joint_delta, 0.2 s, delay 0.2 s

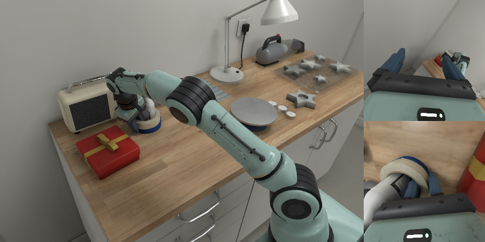R joints 48 31 -38 64 7 67 -8, 66 -717 892, -26 -9 -96, 90 33 -27, 26. L joints -42 -41 -12 132 36 26 135, 227 68 1233, 56 -81 -14, -74 -57 36, 94. Torso joints 282. Camera 399 -19 1510, -48 -63 -61, -81 59 3

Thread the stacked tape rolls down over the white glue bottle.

R488482495472489544508508
